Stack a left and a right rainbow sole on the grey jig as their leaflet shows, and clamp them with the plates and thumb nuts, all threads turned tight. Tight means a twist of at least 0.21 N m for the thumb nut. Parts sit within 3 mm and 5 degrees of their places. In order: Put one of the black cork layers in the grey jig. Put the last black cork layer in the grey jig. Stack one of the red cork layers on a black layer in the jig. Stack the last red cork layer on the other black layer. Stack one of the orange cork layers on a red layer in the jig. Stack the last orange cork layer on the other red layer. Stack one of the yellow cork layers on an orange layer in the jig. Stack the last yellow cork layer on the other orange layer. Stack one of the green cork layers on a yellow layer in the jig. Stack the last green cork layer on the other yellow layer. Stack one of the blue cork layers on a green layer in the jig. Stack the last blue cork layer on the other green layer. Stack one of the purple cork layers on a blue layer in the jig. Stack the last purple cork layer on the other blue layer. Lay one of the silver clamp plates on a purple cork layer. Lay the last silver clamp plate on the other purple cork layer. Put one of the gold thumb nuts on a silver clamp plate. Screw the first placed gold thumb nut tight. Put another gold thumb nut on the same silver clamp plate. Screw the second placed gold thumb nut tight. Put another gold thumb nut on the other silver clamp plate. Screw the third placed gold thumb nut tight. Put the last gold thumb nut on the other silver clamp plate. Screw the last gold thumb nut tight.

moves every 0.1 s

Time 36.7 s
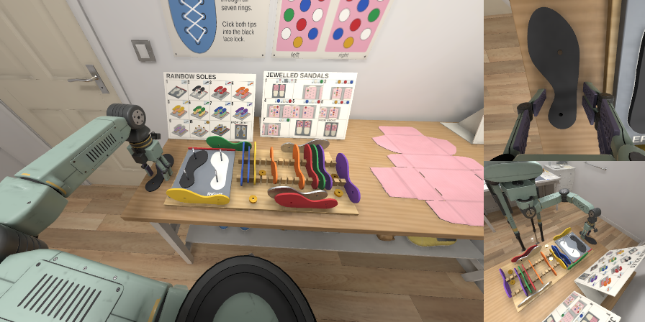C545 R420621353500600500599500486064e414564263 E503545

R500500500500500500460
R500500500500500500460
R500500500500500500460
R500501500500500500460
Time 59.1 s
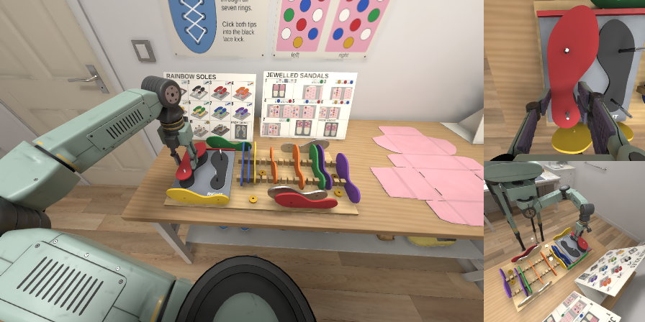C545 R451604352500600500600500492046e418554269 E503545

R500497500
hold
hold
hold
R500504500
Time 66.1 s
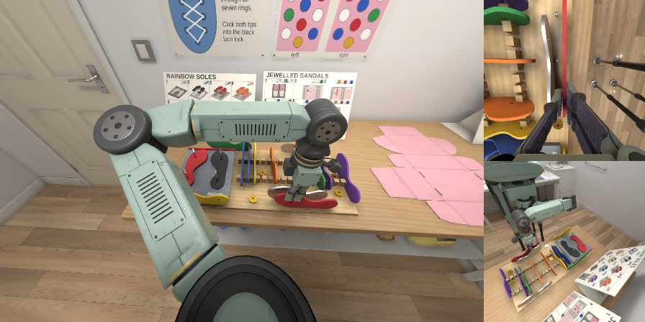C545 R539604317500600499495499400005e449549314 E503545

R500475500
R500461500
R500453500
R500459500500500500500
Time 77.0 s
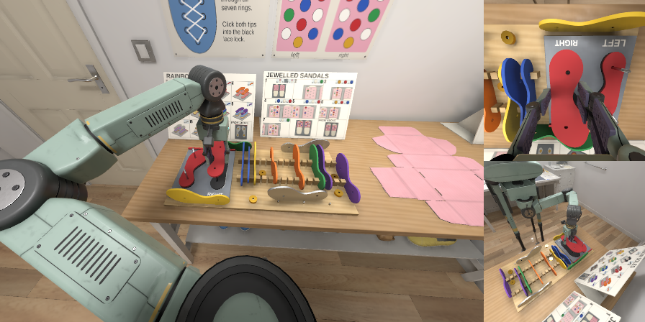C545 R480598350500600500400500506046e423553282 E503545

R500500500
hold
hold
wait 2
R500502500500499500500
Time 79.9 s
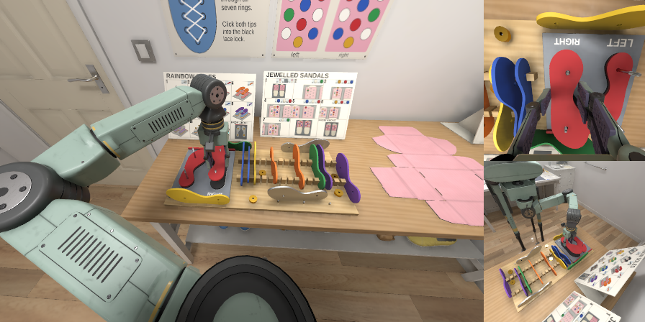C545 R480603351500600499400500504046e422556283 E503545

R500506500
hold
hold
R501498499
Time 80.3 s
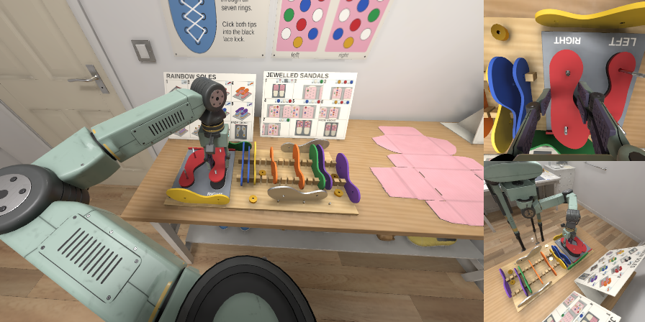C545 R480604351500600501400500504046e422556283 E503545

R501495499
R501495500
R500497500
hold
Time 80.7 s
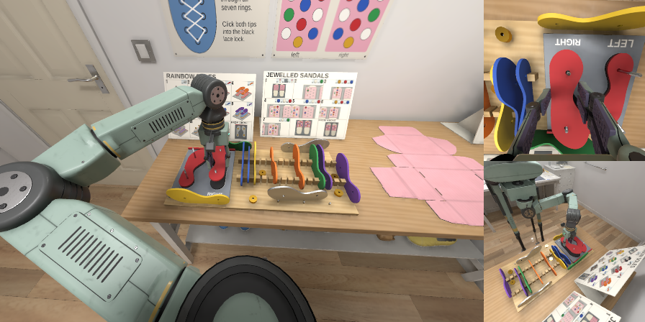C545 R480603350500600499400500504046e422555283 E503545

hold
hold
R500504500
R500508500
R500506500
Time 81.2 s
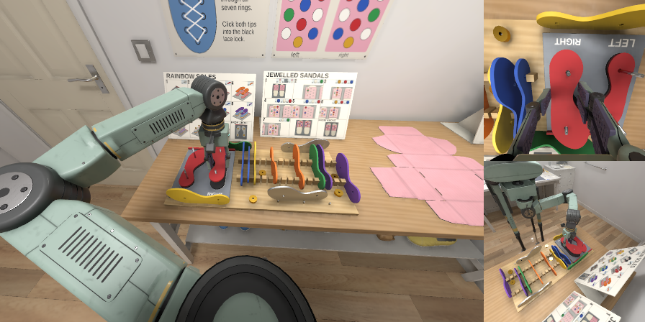C545 R480604350500600499400500504046e422556283 E503545

hold
hold
R500509500
R500519500
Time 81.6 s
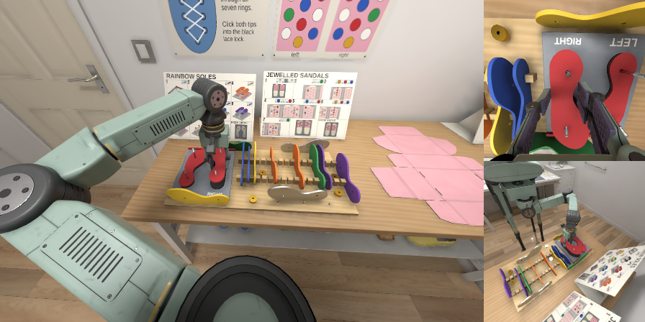C545 R480606350500600499400500504046e422557283 E503545

R500522500
R500518500
R500511500
hold
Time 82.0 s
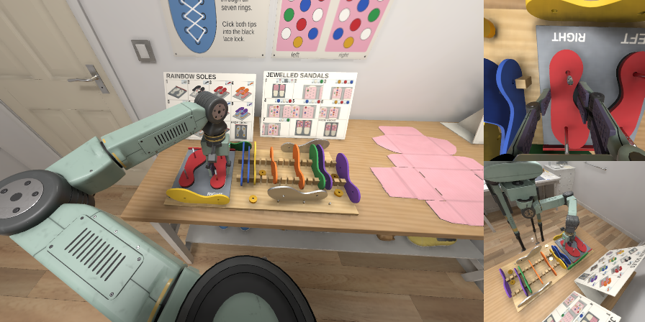C545 R480613350500600499400500504046e421561283 E503545

hold
R500501500501500500510
hold
hold
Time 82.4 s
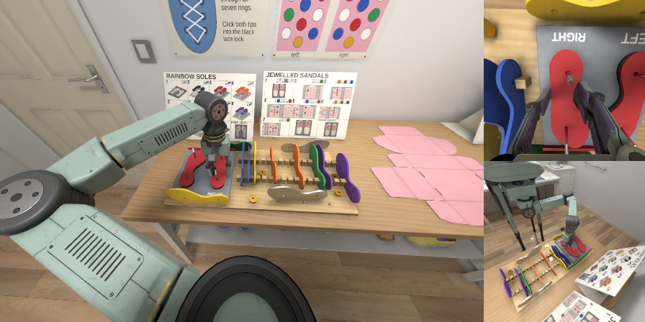C545 R480613350500600499400500504050e421561283 E503545

hold
hold
R500500500
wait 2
R500490500
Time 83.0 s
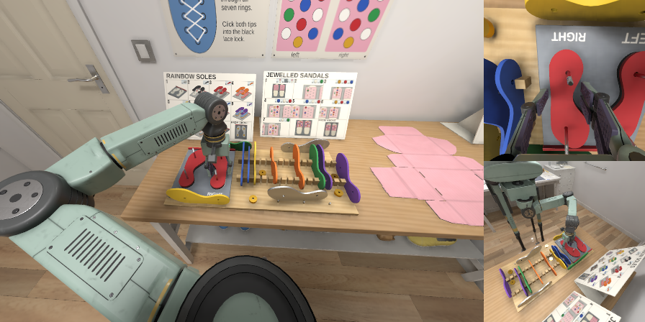C545 R480614350500600500400500504056e421561283 E503545

R500478500
R501461500
R504452500500500500460e508474501
R521457498500500500460e513473509
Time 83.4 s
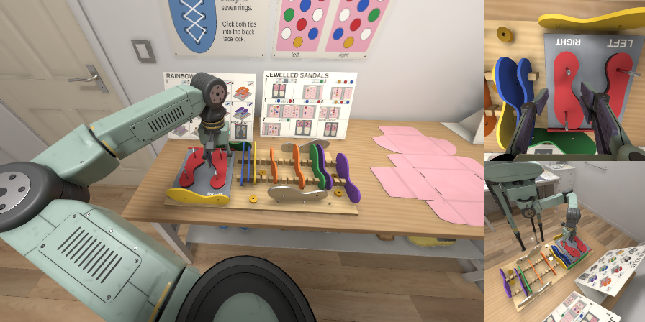C545 R481599350500600500400500504056e423554283 E503545

R541471495500500500460e518477519
R555486494499501500460e522482527
R559496494e525485530
R562500494
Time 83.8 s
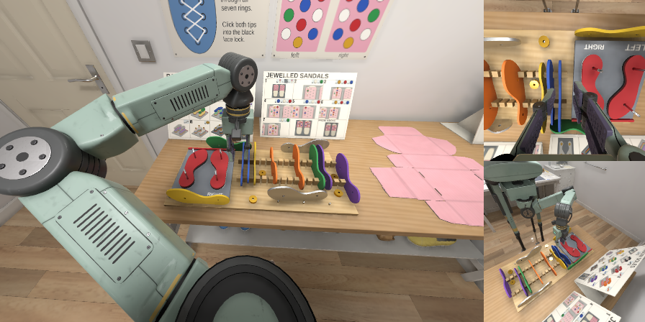C545 R498591349500600500400500505032e432545293 E503545

R563501494
R559502494501501499500e531504538
R551505494e528509534
R532512496e518508521
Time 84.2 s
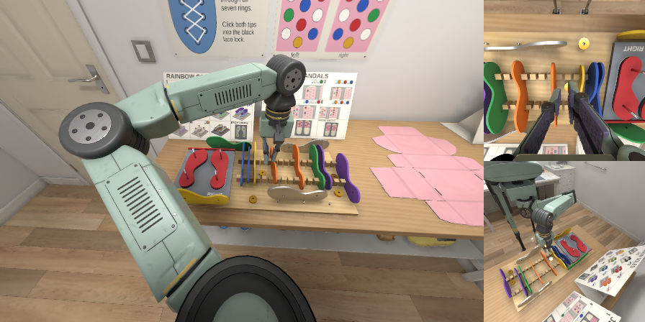C545 R526592346500600500400500505012e445545308 E503545

R515515498
R504511500
hold
R500500500500500500500
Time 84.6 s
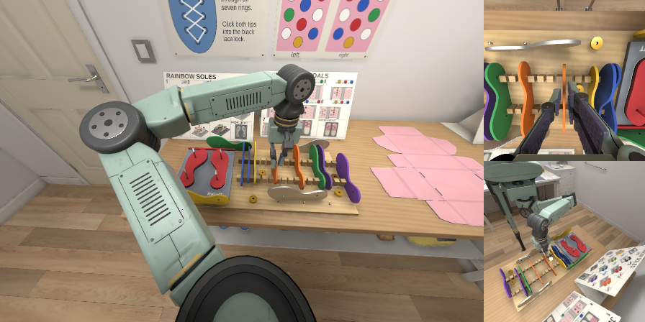C545 R530596345500600500400500505012e447546311 E503545

hold
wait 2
R500504501
R500509501
R501512501
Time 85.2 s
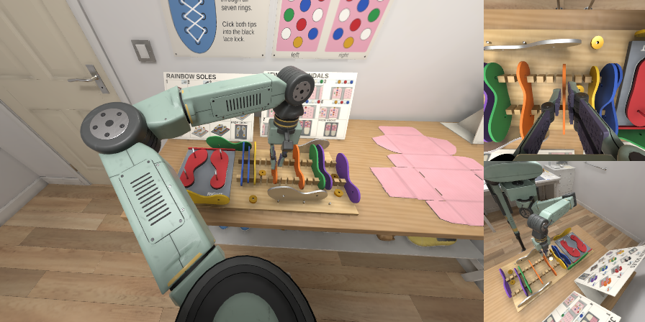C545 R530598345500600500400500505012e447547311 E503545

R501513500
R500513499
R499511500
R500506500
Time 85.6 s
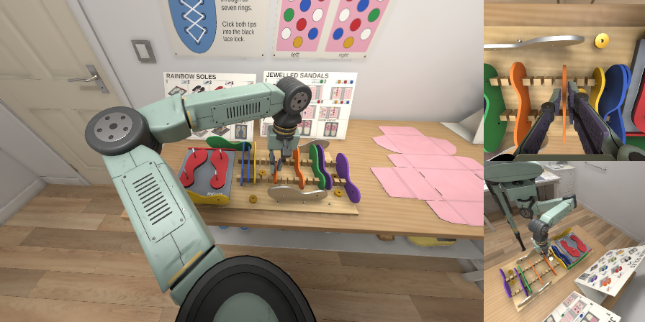C545 R530603345500600500400500505012e447549312 E503545

R500502500
hold
R500500500500501500488
hold
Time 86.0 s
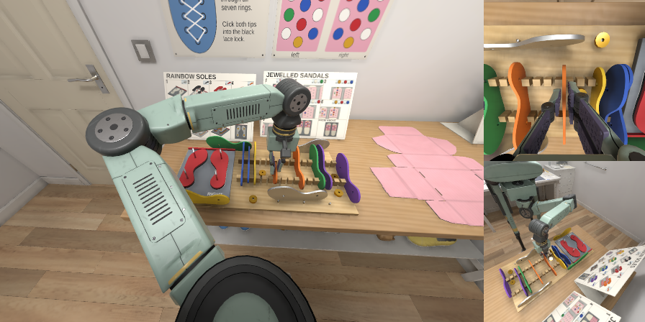C545 R530604345500600500400500506010e446549312 E503545

R500500500500500500500
R500500500
hold
hold
